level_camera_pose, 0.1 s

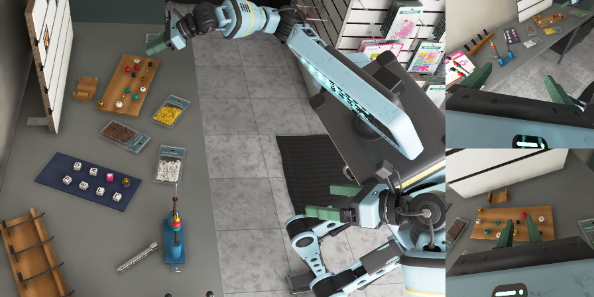R -134 919 1295, -81 58 -7, -8 1 100, 27. L 293 760 601, -76 50 43, 61 30 74, 110. Base. Camera 1832, 8 72 69, 99 -11 0
R466730574419558493492501600027 L573690400424550543561530574110 B500500500

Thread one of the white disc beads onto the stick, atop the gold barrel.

R462736583418557496496501600027
